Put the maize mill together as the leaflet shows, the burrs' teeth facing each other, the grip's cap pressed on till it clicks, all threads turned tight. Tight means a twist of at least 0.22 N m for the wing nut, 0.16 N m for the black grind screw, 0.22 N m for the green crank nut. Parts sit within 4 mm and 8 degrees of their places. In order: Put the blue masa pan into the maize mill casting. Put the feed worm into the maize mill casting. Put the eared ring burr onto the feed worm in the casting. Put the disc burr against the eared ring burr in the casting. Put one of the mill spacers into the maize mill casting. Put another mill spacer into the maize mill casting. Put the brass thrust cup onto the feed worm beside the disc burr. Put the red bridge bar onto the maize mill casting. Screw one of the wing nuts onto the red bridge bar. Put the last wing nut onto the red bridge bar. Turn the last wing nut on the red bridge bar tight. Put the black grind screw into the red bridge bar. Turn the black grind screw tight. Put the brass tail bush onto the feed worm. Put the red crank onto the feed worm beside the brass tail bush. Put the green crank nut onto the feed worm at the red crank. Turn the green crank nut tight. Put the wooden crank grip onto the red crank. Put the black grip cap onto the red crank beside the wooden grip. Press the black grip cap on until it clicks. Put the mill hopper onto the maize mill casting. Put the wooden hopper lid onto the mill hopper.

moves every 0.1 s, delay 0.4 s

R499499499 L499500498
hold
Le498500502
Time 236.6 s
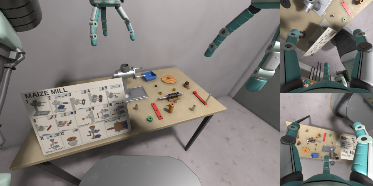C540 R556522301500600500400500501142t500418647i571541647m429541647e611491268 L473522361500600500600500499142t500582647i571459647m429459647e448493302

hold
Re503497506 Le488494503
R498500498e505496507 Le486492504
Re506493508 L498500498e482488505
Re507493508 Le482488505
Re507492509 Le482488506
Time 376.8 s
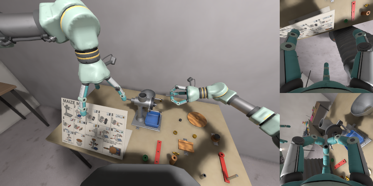C540 R547603366408529525528596492010t500486632i511506632m488506632e624582284 L465566323500600500600500499142t500582647i571459647m429459647e398512300

R485518509502501506500
R486507505
R493501501
hold
hold
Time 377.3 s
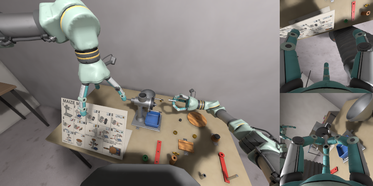C540 R554621374404502527502600500010t500486632i511506632m489506632e609599290 L465566323500600500600500499142t500582647i571459647m429459647e398512299

hold
R499498499
hold
hold
hold
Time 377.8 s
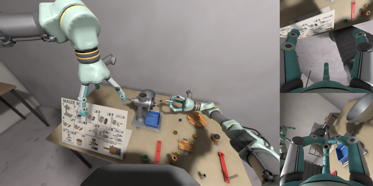C540 R551623376404500527500600500010t500486632i511506632m488506632e605600292 L465566323500600500600500499142t500582647i571459647m429459647e398512300

hold
hold
hold
hold
R498498498
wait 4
R498498498
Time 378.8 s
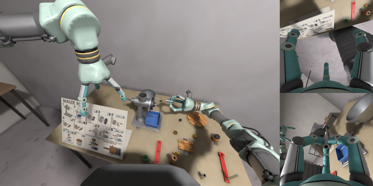C540 R550623376404500527500600500010t500486632i511506632m488506632e605600292 L465566323500600500600500499142t500582647i571459647m429459647e398512299

R497498498500500499500
R496498499
R496498499500501499500
R495498499500501499500
R494498499
R493498500
R493499500
R493498500i488494491m511495493
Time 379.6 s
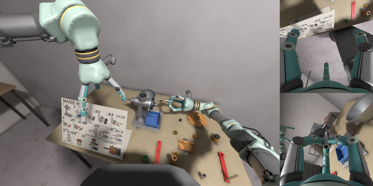C540 R549623376404501527501600500010t500486632i511506632m489506632e605600292 L465566323500600500600500499142t500582647i571459647m429459647e398512299

R494498500
R494498500
R494498500
R495498499
hold
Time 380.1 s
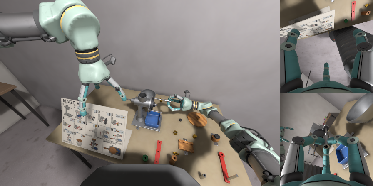C540 R547624376404501528501600500010t500486632i511506632m488506632e604601292 L465566323500600500600500499142t500582647i571459647m429459647e398512299

hold
hold
R490498500
R481498503
R472498505
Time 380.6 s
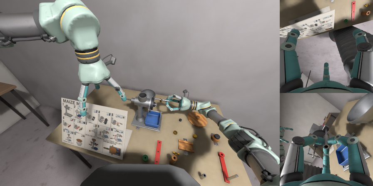C540 R545623377404501528501600500010t500486632i511506632m488506632e604601293 L465566323500600500600500499142t500582647i571459647m429459647e398512299

R469497507
R471498506
R475498505
R481498503
R487498501
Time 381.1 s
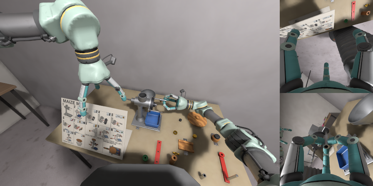C540 R539624378404501528501600500010t500486632i511506632m488506632e601602294 L465566323500600500600500499142t500582647i571459647m429459647e398512299

R492498500
hold
hold
hold
hold
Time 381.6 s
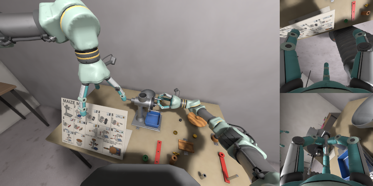C540 R531624381404501528501600500010t500486632i511506632m488506632e596603297 L465566323500600500600500499142t500582647i571459647m429459647e398512299

hold
Rt500504498i492496495m507496496
R497498498t500501499i498499499m501499499
Rt500499500i501500500m499501500
R496498499t500497500i502501500m498502500
R496498499t500496500i503502500m497502500
R498498499t500493500i506504500m494503500
R509498496t500493500i509506499m493504500
R521498492t500495501i507504500
R535498488i504502500
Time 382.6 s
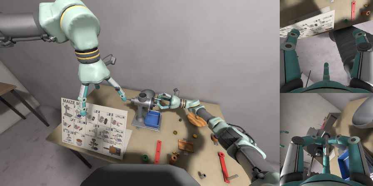C540 R530624381404501528501600500014t500485632i513507633m487507632e596603297 L465566323500600500600500499142t500582647i571459647m429459647e398512299

R543498486
R541498487
R533499490
R519499493
hold
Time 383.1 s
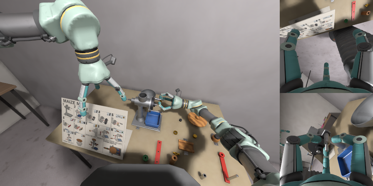C540 R535623380404501528501600500031t500477632i521512632m480511632e599603295 L465566323500600500600500499142t500582647i571459647m429459647e399512299

hold
hold
hold
B500500499
B500499492
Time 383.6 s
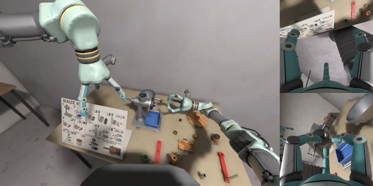C540 R548624376404501528501600500032t500476633i521512632m479512632e604601292 L465566323500600500600500499142t500582647i571459647m429459647e398512300

B500497479
B500495463
B500494449
B499493438
B499491430
B499490426
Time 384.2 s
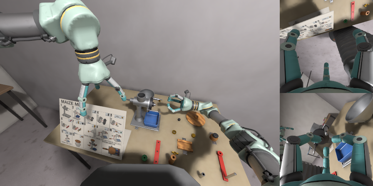C540 R548623376404501528501600500032t500476633i521512632m479512632e605601292 L465566323500600500600500499142t500582647i571459647m429459647e399512300

B500490425
B499491427
B499492433
B499493443
B500495455
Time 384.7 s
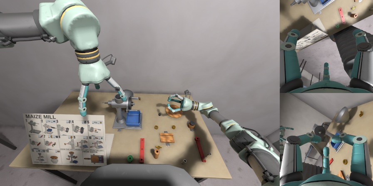C540 R548624376404501528501600500032t500476633i521512632m479512632e605601292 L465566323500600500600500499142t500582647i571459647m429459647e398512299

B500497469
B500498485
hold
hold
hold
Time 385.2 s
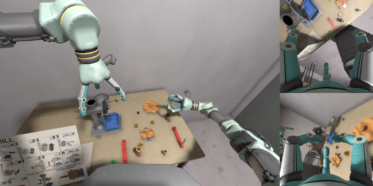C540 R547624376404501528501600500032t500476633i521512632m479512632e604601292 L464566323500600500600500499142t500582647i571459647m429459647e398512300

hold
hold
R499500494496500498500
R497502488492500495500
R495504482486501492500
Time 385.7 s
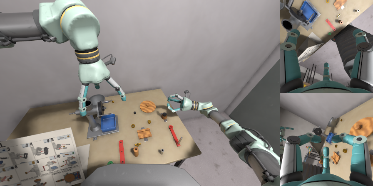C540 R548624376404501528501600500032t500476633i521512632m479512632e605601292 L465566323500600500600500499142t500582647i571459647m429459647e399512299

R494505477483502491500
R494505475481503490500
R494506474480503489500
R494506475480504488500
R494506476480504488500
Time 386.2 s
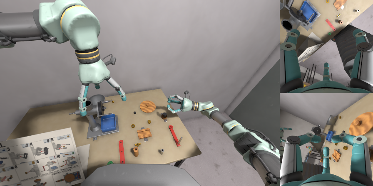C540 R547625373404508528506600492032t500476633i521512632m479512632e608600289 L465566323500600500600500499142t500582647i571459647m429459647e398512299

R494507476480505489500
R494507475480506489500
R494507475481507488500
R494506475481508488500
R493507475481508488500
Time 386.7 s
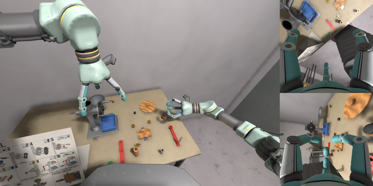C540 R545629364409531527520591464032t500476633i521512632m479512632e620593282 L465566323500600500600500499142t500582647i571459647m429459647e398512300

R493507475482509488500
R493507476482510488500
R493507476483511488500
R493506476483511488500
R493507475483512488500e497477513
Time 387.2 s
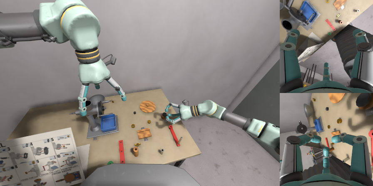C540 R543633353418553524529573438032t500476633i521512632m479512632e626583281 L465566323500600500600500499142t500582647i571459647m429459647e398512300

R493507475484512487500
R493507475485513487500
R493507476486513487500
R493508475486514487500
R493508476486515486500
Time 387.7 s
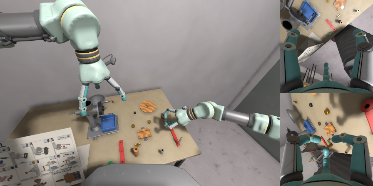C540 R540637343433571520529550418032t500476633i521512632m479512632e627573284 L465566323500600500600500499142t500582647i571459647m429459647e398512300

R493508476487515486500
R493507476488515486500
R493508475489515486500
R493508475490516486500
R493508476491516485500
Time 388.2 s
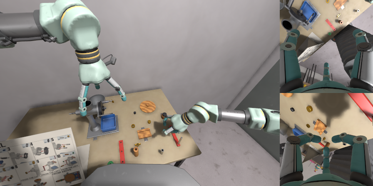C540 R538642333451586514518526405032t500476633i521512632m479512632e624568290 L465566323500600500600500499142t500582647i571459647m429459647e398512300

R493508476491516485500
R492508476492516485500e469500526
R493508476493517485500
R493507476494516485500
R495507479495514487500
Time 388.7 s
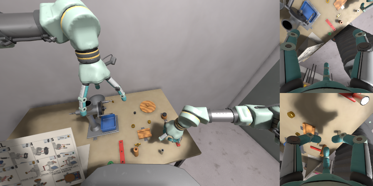C540 R536646323472596508499508400032t500476633i521512632m479512632e616568298 L465566323500600500600500499142t500582647i571459647m429459647e398512300

R496505484497511490500
R498503490498507494500
R499500494499503497500
hold
R500499499
